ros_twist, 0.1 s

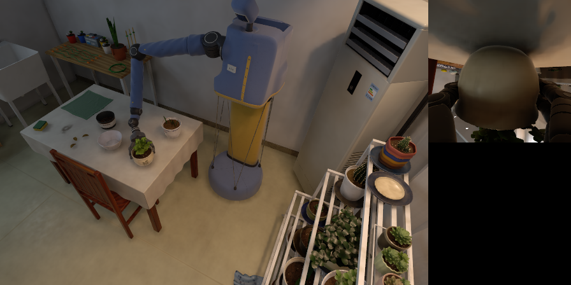R 689 -453 811, 56 76 -33, -81 59 -1, 132, tips 0 -80 178, 15 75 178, -15 74 178. Base. Camera 1451 558 2140, -60 -34 -72, -51 86 2

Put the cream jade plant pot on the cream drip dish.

twist: {linear: {x: 0.009, y: 0.032, z: 0.144}, angular: {x: 0.00, y: 0.00, z: 0.00}}
gripper: {position: 0.117}
thumb: {thumb_x: 0.000, thumb_y: -0.012, thumb_z: 0.002}
index: {index_x: 0.000, index_y: -0.011, index_z: -0.001}
middle: {middle_x: 0.000, middle_y: 0.000, middle_z: 0.000}
cmd_vel: {linear: {x: 0.000, y: 0.000}, angular: {z: 0.00}}
